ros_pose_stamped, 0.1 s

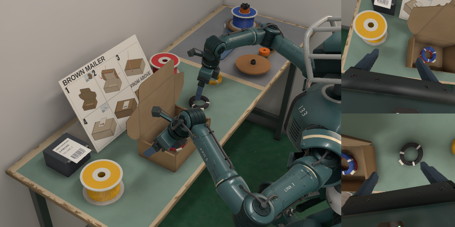R 506 -154 120, 18 0 -98, 0 -100 0, 109. L 531 279 197, 57 -20 -80, -29 -96 3, 95. Base. Camera 177 1188 1121, 25 -73 -63, -94 -33 1
right_pose: {position: {x: 0.5065, y: -0.1535, z: 0.1203}, orientation: {x: -0.996, y: 0.000, z: -0.091, w: 0.002}}
right_gripper: {position: 0.1090}
left_pose: {position: {x: 0.5313, y: 0.2794, z: 0.1973}, orientation: {x: 0.938, y: -0.133, z: 0.314, w: 0.062}}
left_gripper: {position: 0.0954}
base: {forward: 0.0000, left: 0.0000, turn_left: 0.000}

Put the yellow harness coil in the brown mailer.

right_pose: {position: {x: 0.5053, y: -0.2062, z: 0.1136}, orientation: {x: -0.996, y: 0.000, z: -0.089, w: 0.000}}
left_pose: {position: {x: 0.5313, y: 0.2793, z: 0.1973}, orientation: {x: 0.938, y: -0.133, z: 0.313, w: 0.061}}
base: {forward: 0.0000, left: -0.0001, turn_left: 0.000}
